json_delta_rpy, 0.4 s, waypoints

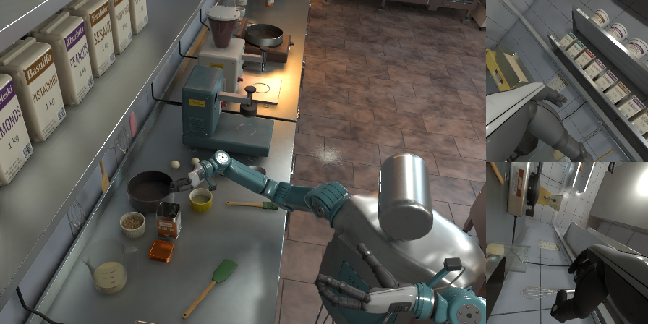R 410 -644 216, 91 -33 -25, 41 75 52, 23, tips 16 20 107, 17 73 108, 6 44 74. L 394 47 563, 7 -100 1, -99 -7 7, 96, tips 15 12 123, 21 -106 124, 4 -106 125. Camera 891 322 1227, -49 -60 -63, -81 59 7

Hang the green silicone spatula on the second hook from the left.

{"right": {"position": {"x": 2.8, "y": 106.2, "z": -56.0}, "rotation": {"roll": -7.8, "pitch": 11.8, "yaw": 18.3}, "grip": 0.19, "thumb": {"thumb_x": 0.5, "thumb_y": 1.7, "thumb_z": -0.3}, "index": {"index_x": 0.3, "index_y": -5.0, "index_z": -0.2}, "middle": {"middle_x": 0.0, "middle_y": -0.1, "middle_z": 0.0}}, "left": {"position": {"x": 0.1, "y": 0.0, "z": -0.1}}}
